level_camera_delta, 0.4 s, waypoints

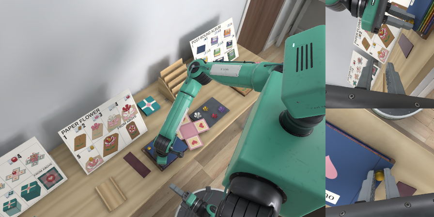R 16 1206 530, 0 100 2, -10 2 -99, 17. L 64 1149 375, -79 3 61, 12 99 10, 23. Base. Camera 2068, 1 81 59, 100 -1 0

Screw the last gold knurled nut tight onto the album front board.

R500502498499607501483 L500500500 B500500500
